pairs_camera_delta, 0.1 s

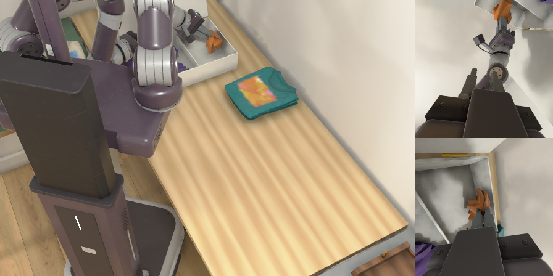R -2 -380 1872, 63 20 75, 63 -70 -35, 7. L -158 -343 1666, 77 -49 40, -62 -48 61, 32. Base. Camera 1313, 0 -63 -78

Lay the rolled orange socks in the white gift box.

R: position x=-1 y=+5 z=+6 rotation rx=+0.4 ry=+1.1 rz=-0.9 grip=-3 | L: position x=+0 y=+0 z=+0 | base forward=+0 left=+0 turn_left=+0.0
